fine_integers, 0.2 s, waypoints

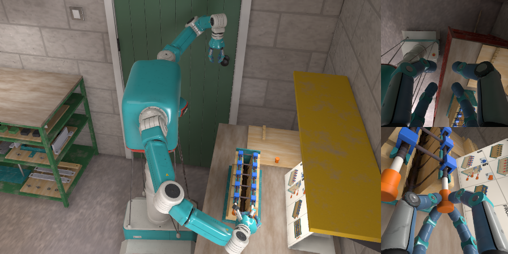R 444 -506 126, 41 84 -37, 87 -48 -13, 17, tips 0 -15 122, 16 0 122, 0 15 123, -14 0 122. L 313 301 413, 0 0 -100, 70 71 0, 34, tips 0 23 123, 24 0 123, 0 -24 123, -24 0 124. Base. Camera 191 -1390 1287, 0 78 -62, 100 2 1
44427,-50639,12598,-19079,-10204,-11916,1652,0,-1469,12199,1641,0,12195,0,1523,12274,-1394,0,12238,31327,30099,41337,-11865,-29033,-2,3352,0,2340,12283,2374,0,12336,0,-2352,12302,-2408,0,12352,0,0,0

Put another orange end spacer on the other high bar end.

44464,-50413,12672,-19059,-10233,-11911,2056,0,-1769,12199,1941,0,12195,0,1723,12274,-1594,0,12238,31325,30158,41321,-11865,-29036,6,3335,0,2299,12287,2382,0,12332,0,-2449,12304,-2416,0,12348,18,0,-1
